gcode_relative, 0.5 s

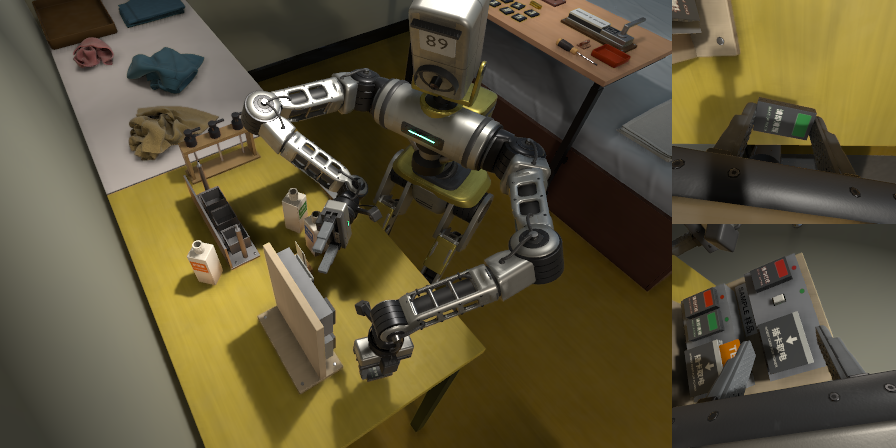R 492 -4 214, 95 31 0, 4 -12 99, 67. L 562 209 58, 8 2 -100, -81 58 -5, 57. Base. Camera 877 345 995, -48 -38 -79, -62 78 0

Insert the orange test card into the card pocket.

T1 G91 G1 X-11.3 Y-13.6 Z9.6 A10.1 B3.5 C17.7 S24.4
T2 G91 G1 X-3.4 Y-7.8 Z16.5 A4.7 B-6.6 C-18.9 S47.1
